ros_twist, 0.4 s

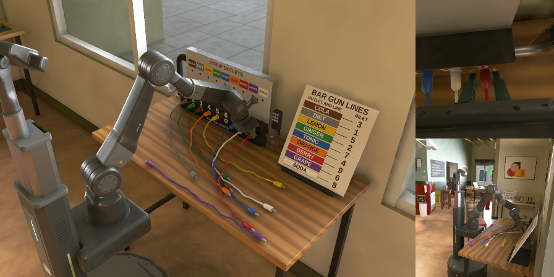R 708 -164 63, 50 0 -87, 0 -100 -1, 27. Base. Camera -513 -1095 1061, 59 58 -56, 70 -72 0

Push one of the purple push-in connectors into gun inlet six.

twist: {linear: {x: -0.112, y: 0.034, z: 0.095}, angular: {x: 0.00, y: 0.00, z: 0.18}}
gripper: {position: 0.027}
cmd_vel: {linear: {x: 0.000, y: 0.000}, angular: {z: 0.000}}
